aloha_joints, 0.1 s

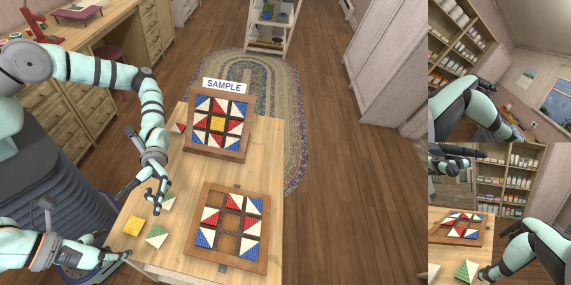R joints 60 13 -47 88 54 -73 93, 512 144 184, -9 58 -81, 99 17 1, 45, tips 13 0 105, 13 79 105, 6 36 62. L joints 22 62 -24 109 57 9 82, 536 222 309, 33 -94 6, -91 -33 -24, 61, tips 13 10 103, 13 -89 104, 5 -37 63. Torso joints 283. Base. Camera 752 195 705, -42 48 -77, 73 69 3
[0.378, 1.085, -0.418, 1.895, 0.998, 0.166, 1.436, 0.75, 0.013, 0.010, 0.103, 0.013, -0.089, 0.104, 0.005, -0.037, 0.063, 1.044, 0.220, -0.827, 1.533, 0.940, -1.269, 1.617, 0.56, 0.013, 0.000, 0.105, 0.013, 0.079, 0.105, 0.006, 0.036, 0.062, 0.283, 0.000, 0.000, 0.000]

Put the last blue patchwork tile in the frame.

[0.172, 1.047, -0.196, 1.949, 1.058, -0.068, 1.408, 0.76, 0.013, 0.010, 0.103, 0.013, -0.089, 0.104, 0.005, -0.037, 0.063, 1.044, 0.220, -0.827, 1.533, 0.939, -1.269, 1.618, 0.56, 0.013, 0.001, 0.105, 0.013, 0.079, 0.105, 0.006, 0.037, 0.062, 0.283, 0.000, 0.000, 0.000]
